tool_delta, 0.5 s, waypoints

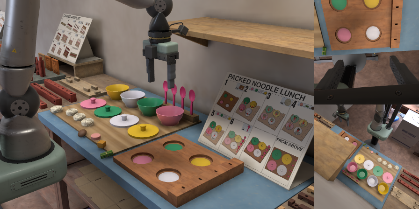R 6 318 1024, 1 100 -1, 64 -1 -77, 81. Base. Camera 650, -1 36 93, 100 2 0

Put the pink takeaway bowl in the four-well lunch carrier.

R557387506493500481437 B500500500
